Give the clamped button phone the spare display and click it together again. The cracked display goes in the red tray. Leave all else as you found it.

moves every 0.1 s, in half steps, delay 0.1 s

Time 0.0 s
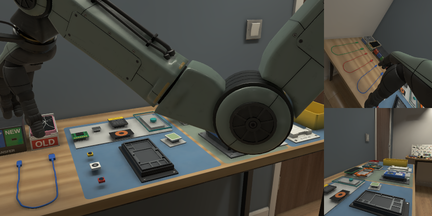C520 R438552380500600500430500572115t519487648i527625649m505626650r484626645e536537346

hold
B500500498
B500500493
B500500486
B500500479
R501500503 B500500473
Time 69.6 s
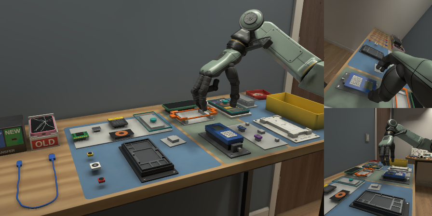C520 R546573462503599487403500475086t519505648i531610650m508609650r486549579e621551421

Rt500489500i500510500m500511500
Rt500489500i500510500m500510500
Rt500490499i500507499m500509500
Rt500493499i500504499
hold
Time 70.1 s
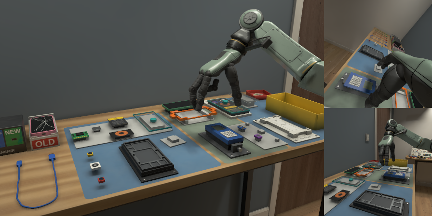C520 R546573462503599487403500475115t519488648i531624649m508625650r487548579e621551421

hold
hold
hold
hold
hold
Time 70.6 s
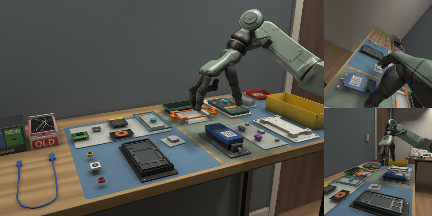C520 R546573462503599487403500475115t519487647i531625649m508626650r487548579e621551421

hold
hold
hold
hold
hold
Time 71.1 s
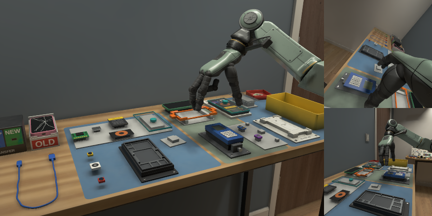C520 R546573462503599487403500475115t519487647i531625649m508626650r487548579e621551421

done
